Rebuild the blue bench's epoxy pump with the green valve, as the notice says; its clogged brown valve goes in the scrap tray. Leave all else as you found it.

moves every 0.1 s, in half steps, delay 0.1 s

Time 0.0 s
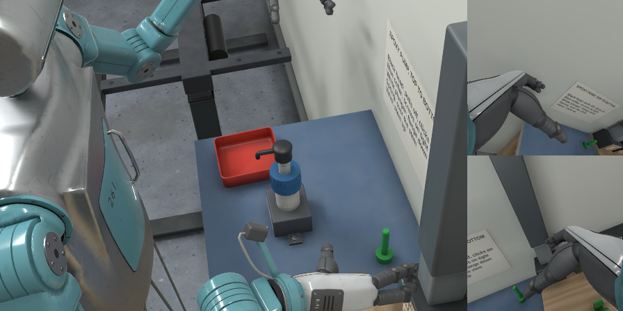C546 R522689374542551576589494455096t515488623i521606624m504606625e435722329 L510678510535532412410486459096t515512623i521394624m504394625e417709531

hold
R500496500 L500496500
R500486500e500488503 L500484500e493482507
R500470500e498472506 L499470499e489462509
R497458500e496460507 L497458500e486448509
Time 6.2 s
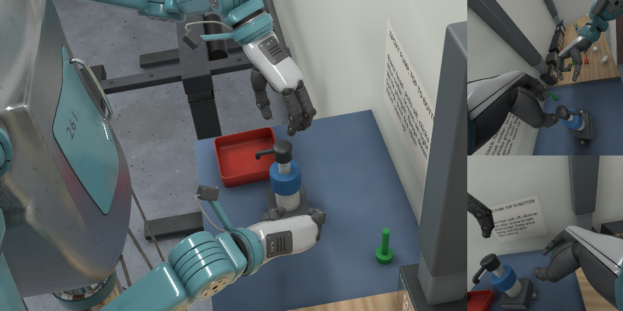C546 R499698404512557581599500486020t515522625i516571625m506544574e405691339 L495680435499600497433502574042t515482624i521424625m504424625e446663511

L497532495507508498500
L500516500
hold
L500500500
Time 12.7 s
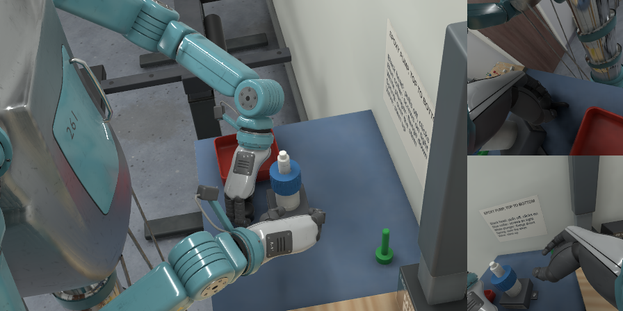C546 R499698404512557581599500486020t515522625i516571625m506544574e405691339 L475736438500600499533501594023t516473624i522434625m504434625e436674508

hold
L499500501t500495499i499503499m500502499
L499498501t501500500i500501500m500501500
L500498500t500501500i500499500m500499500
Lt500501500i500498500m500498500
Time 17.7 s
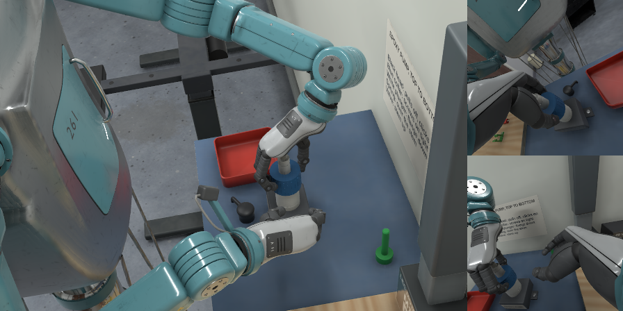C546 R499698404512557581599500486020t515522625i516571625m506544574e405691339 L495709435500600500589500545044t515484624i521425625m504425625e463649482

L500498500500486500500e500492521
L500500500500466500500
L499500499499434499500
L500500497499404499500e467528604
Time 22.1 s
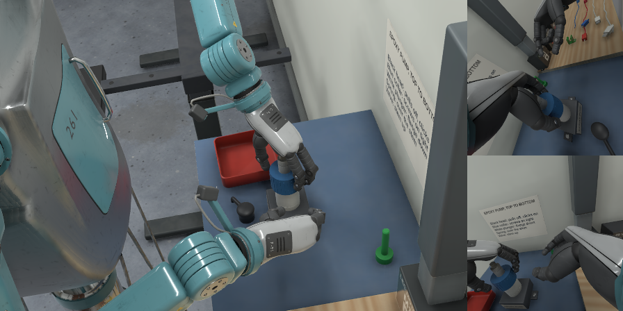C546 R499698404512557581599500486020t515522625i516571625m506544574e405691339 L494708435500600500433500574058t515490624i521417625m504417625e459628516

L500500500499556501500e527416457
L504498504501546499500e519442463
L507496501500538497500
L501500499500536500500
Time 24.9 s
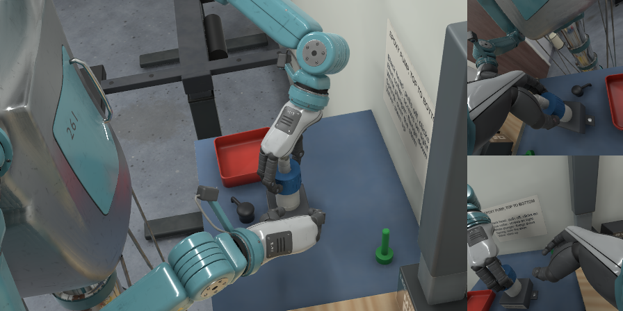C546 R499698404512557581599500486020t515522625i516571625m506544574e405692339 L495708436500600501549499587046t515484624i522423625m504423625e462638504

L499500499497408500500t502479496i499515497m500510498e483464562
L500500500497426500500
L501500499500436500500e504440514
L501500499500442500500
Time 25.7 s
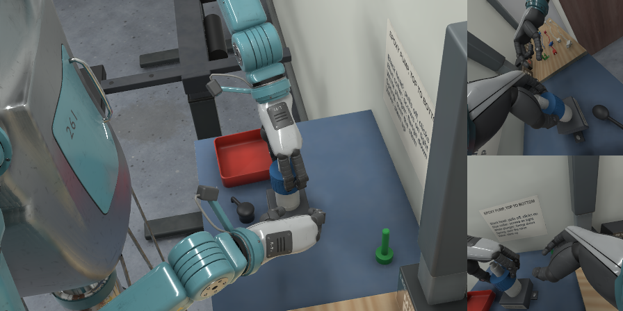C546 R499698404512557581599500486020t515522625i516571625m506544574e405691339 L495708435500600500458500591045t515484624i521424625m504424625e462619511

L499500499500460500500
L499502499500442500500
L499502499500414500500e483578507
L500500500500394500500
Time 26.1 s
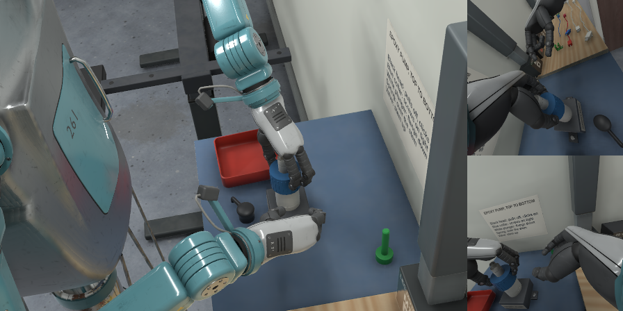C546 R499698404512557581599500486020t515522625i516571625m506544574e405691339 L495708435500600500429500570045t514484624i521424625m504424625e458632516

L501500499500388500500
L501500499500386500500e513560431
L501500499500386500500
L500500500500386500500e513548407
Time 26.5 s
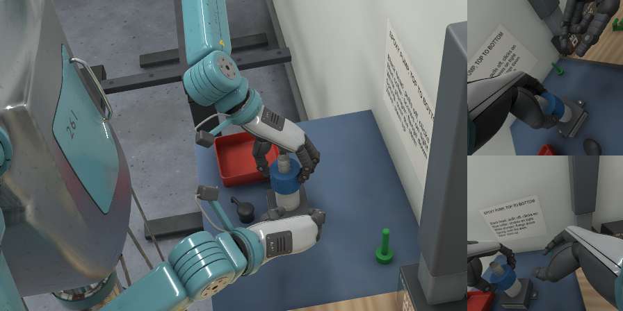C546 R499698404512557581599500486020t515522625i516571625m506544574e405691339 L496708435500600500400500499045t514484624i521424625m504424625e460645504

L500500500500386500500
L500500500501394501500
L500500500501406501500e506512417
L499500499501432501500e512488441
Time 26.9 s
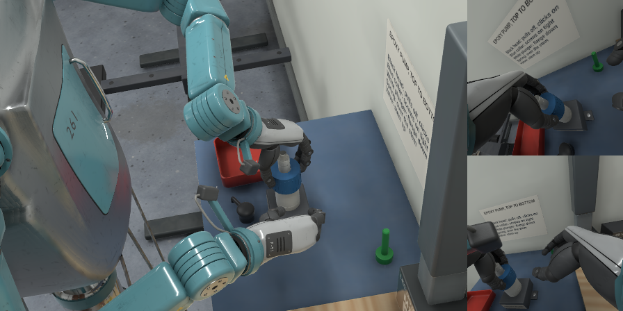C546 R499698404512557581599500486020t515522625i516571625m506544574e405691339 L496708435501600499428500431045t514484624i521425625m504424625e461652486

L499500499
L499500499501490501500
hold
hold
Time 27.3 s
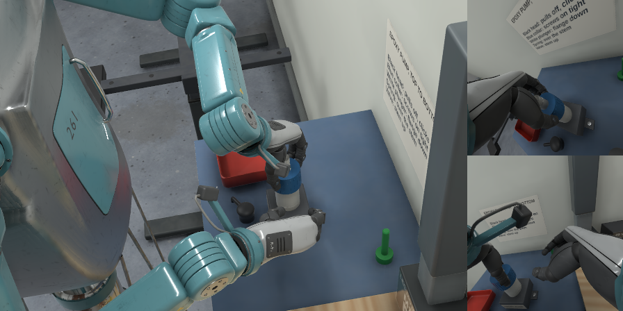C546 R499698404512557581599500486020t515522625i516571625m506544574e405691339 L496708435501600500445501416045t514484624i521425625m504424626e462650483

L499500499500500503500
Le493512499
Le487524499
Lt503486498i499509499m501506499e486528498
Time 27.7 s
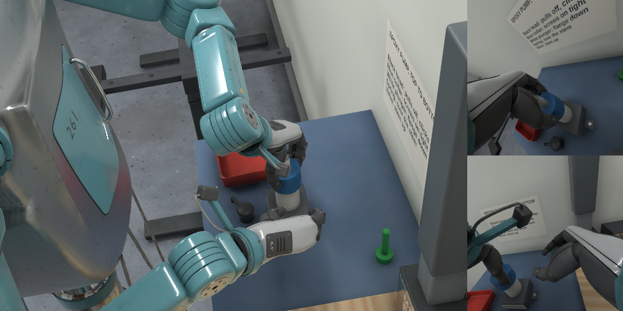C546 R499698404512557581599500486020t515522625i516571625m506544574e405691339 L496708435500600500445500416045t514484624i521425625m504424626e461652483

L499498499t500497500i500502500m500501500
Lt500501500i500499500m500499500
Lt500502500i500499500m500499500
L499498499500504500500t500502500i500499500m500498500
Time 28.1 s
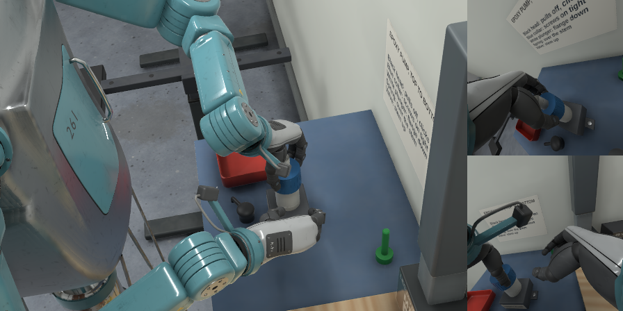C546 R499698404512557581599500486020t515522625i516571625m506544574e405691339 L496708435500600500445500416049t514486624i521422625m504422626e460654483

L499500499500518500500t500502500i500498500m500498500
L500500500500538500500t500504500i500495500m500494500
L500500500500570500500i500495500m500495499
L500500500500596500500t501502500i500497500m500497499e505464582
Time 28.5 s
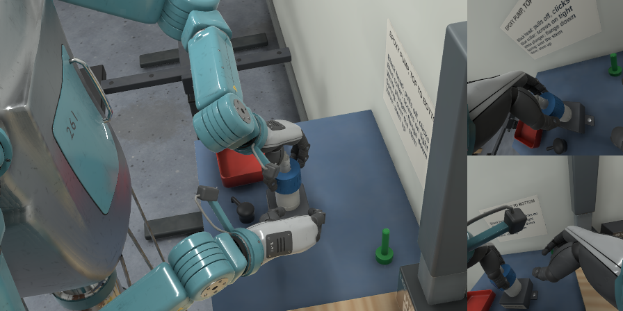C546 R499698404512557581599500486020t515522625i516571625m506544574e405691339 L496708435500600500424500435057t514489624i521418625m504417626e460652489

L499500501500608500500
L499500501500610500500
L497500500499612501500e486450592
L497500500499612501500
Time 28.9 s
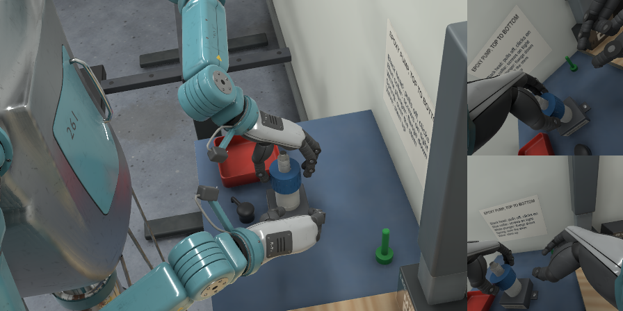C546 R499698404512557581599500486020t515522625i516571625m506544574e405691339 L495708435500600500400500507058t515490624i521417625m504416625e459643507

L499500501499610501500e487440566
L499500501499604501500
L501498501499586501500
L501498501499568501500e513436498
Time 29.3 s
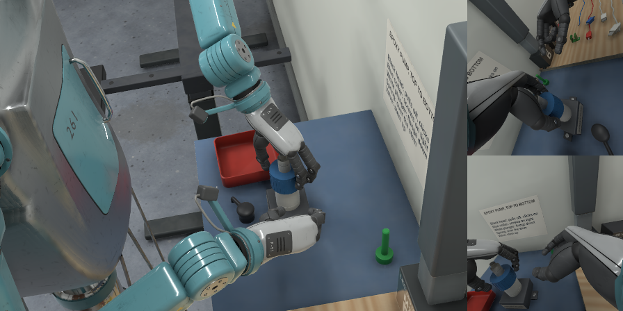C546 R499698404512557581599500486020t515522625i516571625m506544574e405691339 L495708435500600501430499572058t515490624i521417625m504416625e458631516

L500500500499560501500
L501500501500554500500
L506498502499546499500e514462475
L504498501499542499500e499514501
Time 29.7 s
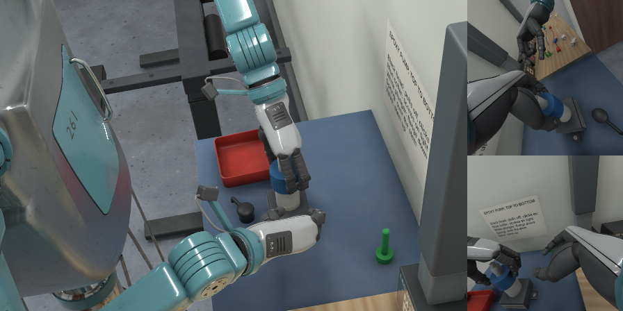C546 R499698404512557581599500486020t515522625i516571625m506544574e405691339 L495708435500600500462500593058t515490624i521417625m504416625e462619512

L500500500500542500500
L497500500500544500500e485566516
L499498499500548500500e486570507
L499502501500570500500e494576479
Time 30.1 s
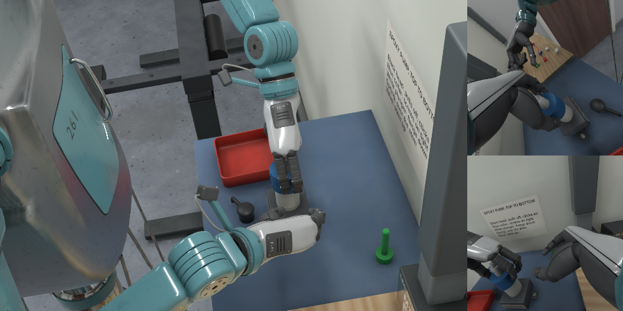C546 R499698404512557581599500486020t515522625i516571625m506544574e405691339 L495708435500600500493500600058t515490624i521417625m504416625e459631514

L500502503500592500500
L500500500500606500500
L500500500500610500500
L500500500500610500500
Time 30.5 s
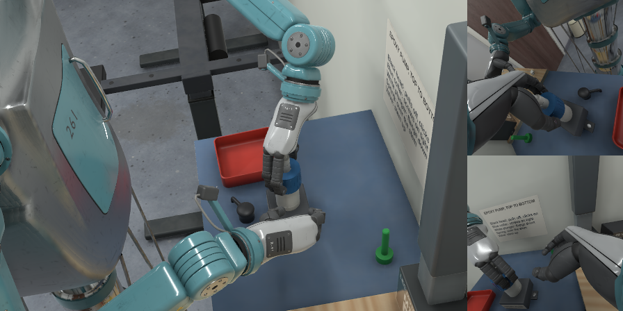C546 R499698404512557581599500486020t515522625i516571625m506544574e405691339 L495708436500600500559500581058t515490624i521417625m504416625e463640499

L501500501501600499500e523492387
L501498501501564499500
hold
hold
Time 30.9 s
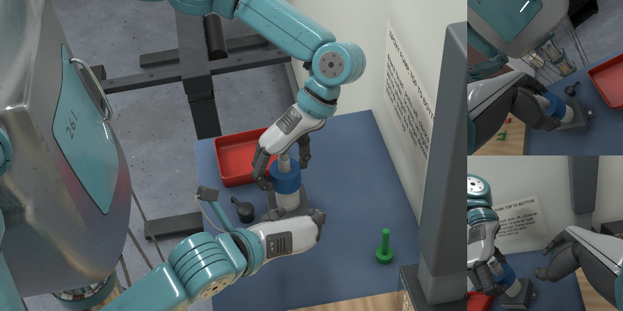C546 R499698404512557581599500486020t515522625i516571625m506544574e405691339 L495707435499600499589501545058t515490624i521417625m504416625e466639484

hold
hold
L501502499t500494500i500505500m501505500
L500504500
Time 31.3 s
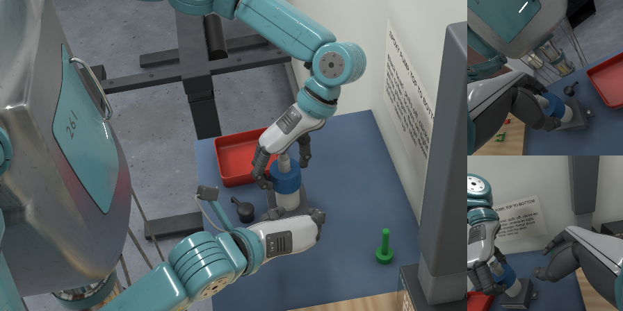C546 R499698404512557581599500486020t515522625i516571625m506544574e405691339 L495708436500600500589500545056t515489624i521418625m504417625e466639484

Li500505500m500505500
L500500500500498500500t500501500i500505500m500505500
L499500499500478500500t500501500i500505500m500505500
L499500499500454500500t500499500i500501500m500499500
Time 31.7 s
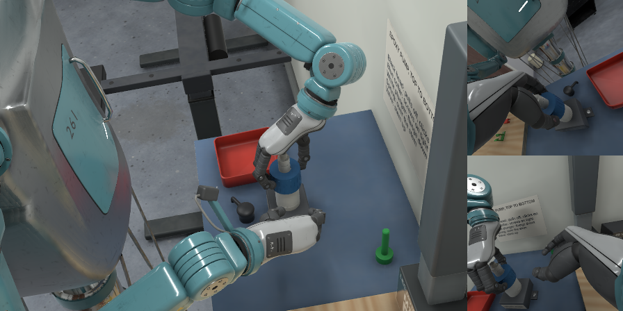C546 R499698404512557581599500486020t515522625i516571625m506544574e405691339 L495708435500600500587500550048t515487625i522423626m504423625e466639486

L501500501500424500500t501490499i499504499m500500499e487500587
L501500501500402500500t502481497i499508498m500503499
L500500500500392500500t502478496i499513498m500507499
L499498499500392500500m500507499e470480594
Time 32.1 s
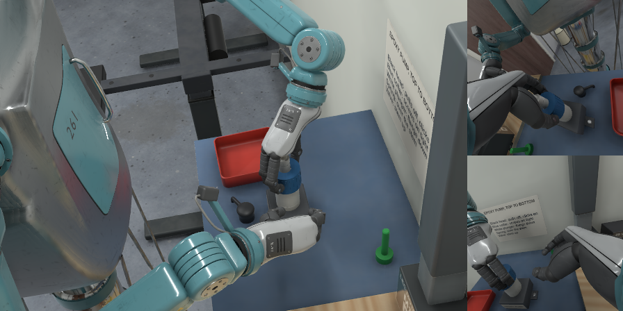C546 R499698404512557581599500486020t515522625i516571625m506544574e405691339 L495708436500600501540499591045t515483624i521423625m504422625e461639505

L500498497499406499500t502479496i499515497m500509498e481460566
L500500497497422500500e498436536
L501500496497432500500e514408502
L501500499500442500500m501507499e520400480
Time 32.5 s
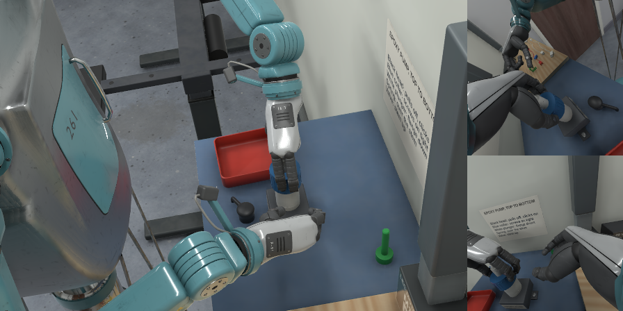C546 R499698404512557581599500486020t515522625i516571625m506544574e405691339 L495708435500600500482500598045t515484624i521424625m504424625e460626513

L501498499500454500500
L500500500499462501500
L499500499497466503500
L499500499499466501500
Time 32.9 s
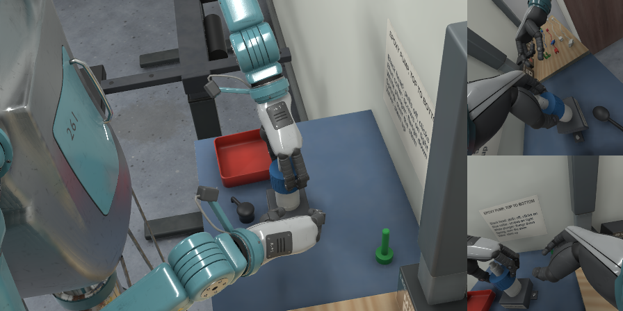C546 R499698404512557581599500486020t515522625i516571625m506544574e405692339 L495708435500600500455500589045t514484624i521424625m504423625e462617510

L500500500500464500500
L499500499500454500500
L501500499500428500500e484570512
L501500499500402500500
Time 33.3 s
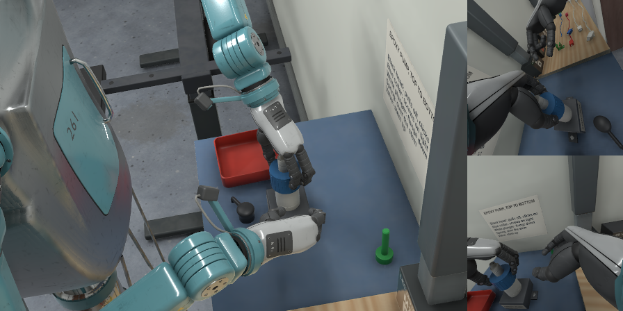C546 R499698404512557581599500486020t515522625i516571625m506544574e405691339 L495708435500600500427499569045t513483624i521424625m504423625e459629516

L503500500500390500500e501572466
L503498500500386500500
L503498500500386500500e517552424
L503496500501386499500
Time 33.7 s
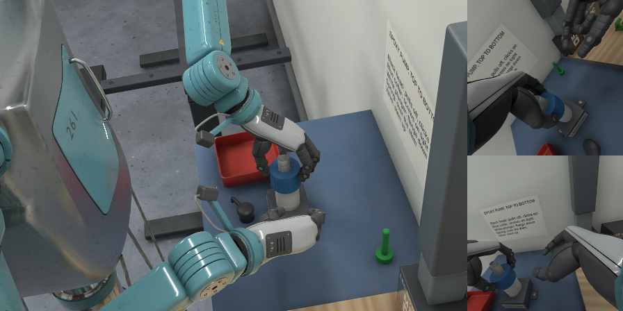C546 R499698404512557581599500486020t515522625i516571625m506544574e405691339 L495708435500600499400500497045t514484624i521424625m504423625e460642506

L503496500501388499500
L503496500500390500500e504540408
L500494500501400501500e506518415
L500494500501418501500e510494431
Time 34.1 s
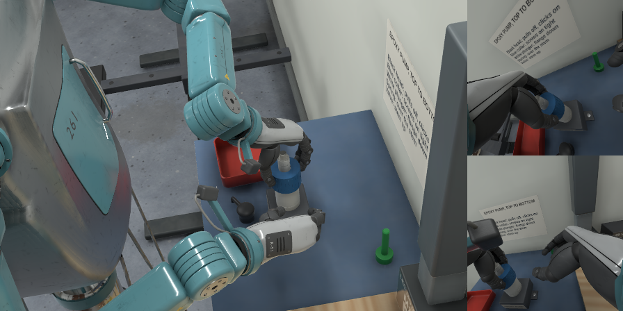C546 R499698404512557581599500486020t515522625i516571625m506544574e405691339 L496707435500600499429500430045t514484624i521424625m504423625e462650488

L500494500501454501500
hold
L497496500501496501500
hold
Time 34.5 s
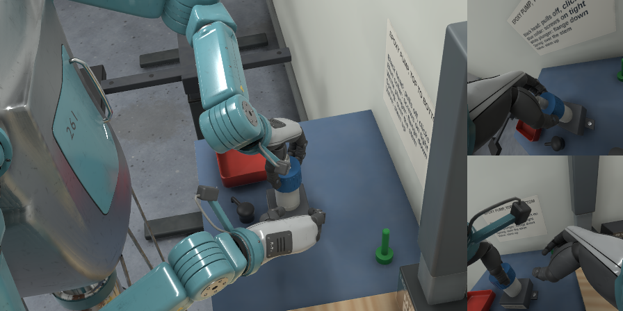C546 R499698404512557581599500486020t515522625i516571625m506544574e405691339 L496707435500600500445500417045t514484624i521424625m504423625e463649483

hold
L500496500e504490501
L500490500e507482501
L500480500e510474501
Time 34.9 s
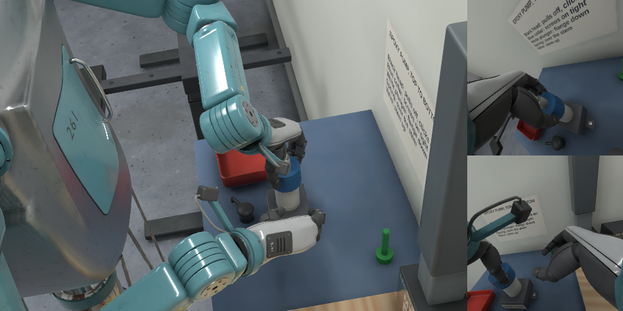C546 R499698404512557581599500486020t515522625i516571625m506544574e405691339 L496706435500600500445500416045t515484624i521424625m504423625e464647483

L500474500e511466502
L500460500e517450502
L500444500e520434502
R496496507500504500500 L500432500t503478496i500514498m500508498e517428505
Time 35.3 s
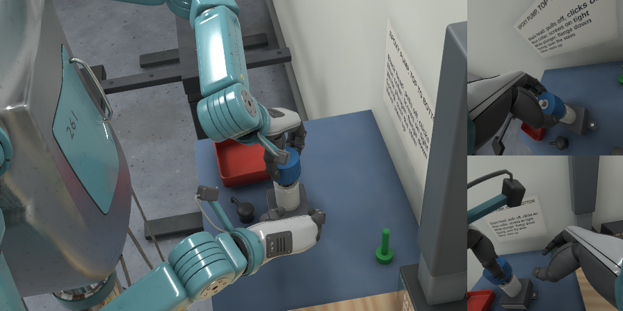C546 R499698404512557581599500486020t515522625i516571625m506544574e405691339 L496698435500600500445500416045t515484624i521424625m504423625e467637483

R488492519499506501500 L500428500500502500500e512436505
R476490545499512501500e477508547 L502440504491510498500e506454527
R466486569496520502500e473510561 L503456508483520495500
R468488587496526502500e475510577 L508470518478526491500
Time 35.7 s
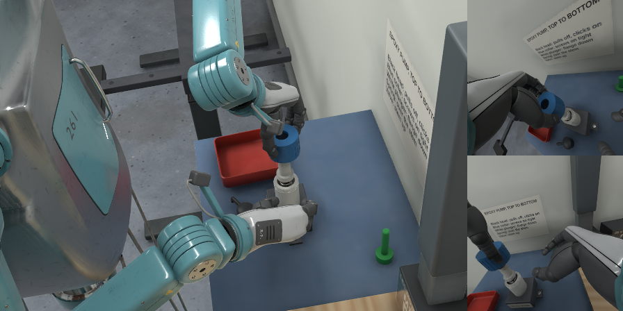C546 R495696412518559579597501477020t515522625i516571625m506544574e401693348 L496685435502600494439497421045t516484624i522424625m504424625e468627489

R479498596496528502500e484506585 L513476525477528490500
R495512587496522499500e503502569 L517484529474528490500
R510522570496516499500e521502545 L520492531474530490500
R514524547e528502522 L522498530475530492500
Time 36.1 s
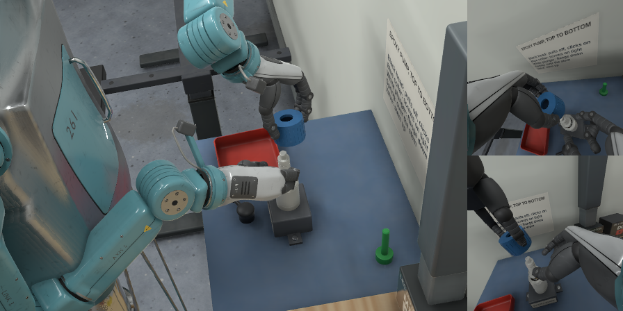C546 R493698430530561574592500462020t515522625i516571625m506544574e401694362 L500682440506597476424489436045t516484624i522424625m504424625e464625507

R512518529500504500500e526502507 L522500530475528492500
R507510514e517500499 L522502530475528492500
Re507500498 L522506533475528489500
L522508533475528489500
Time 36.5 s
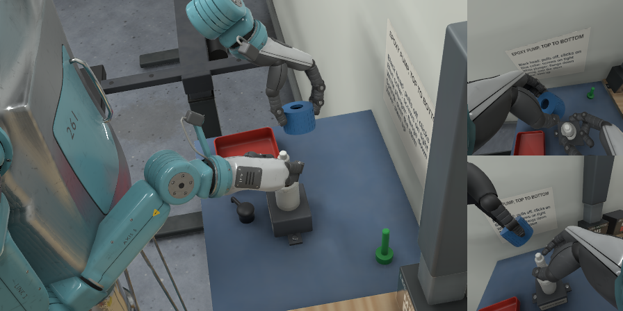C546 R495700434532561573592500460020t515522625i516571625m506544574e404694363 L504682446506591458412485456045t516484624i522424625m504424625e454627523

L520508531474530490500t501478496
L522508530475530492500
L522510530475528492500
L523512528474528490500
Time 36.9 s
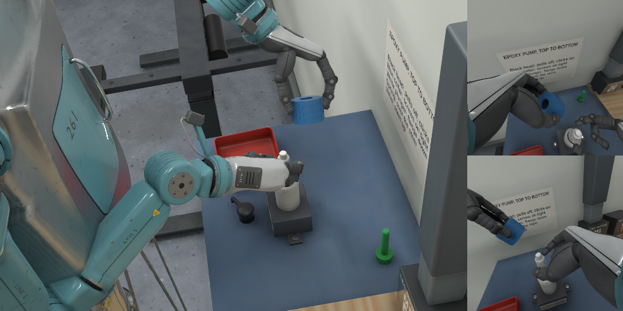C546 R495700434531561573592500460020t515522625i516571625m506544574e404694363 L508684452501582443404485478045t516484624i522424625m504424625e444630534

L523512528474528490500
L520510526477526490500
L518508524480524493500
L518508522483522493500e495508503
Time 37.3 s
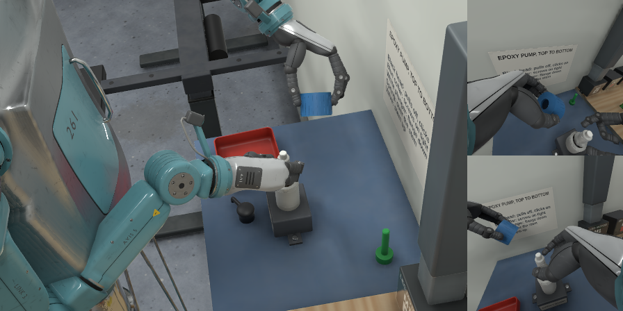C546 R495700434531561573592500460020t515522625i516571625m506544574e404694363 L512686457493571430401489499045t516484624i522424625m504424625e440629538

L521506521483520493500e490538499
L517510520483520493500e484570494
L515508519481522491500t500478496e485576487
L515510519481522491500
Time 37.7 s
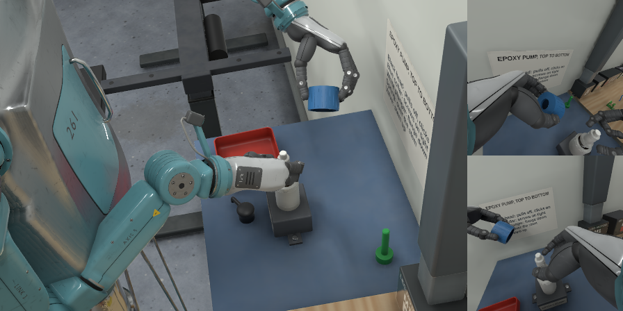C546 R495700434531561573592500460020t515522625i516571625m506544574e404694363 L516687461486563423401495514045t515484624i522424625m504424625e437641537

L514506515483520493500
L508504509
L500502503497504497500
L499500499
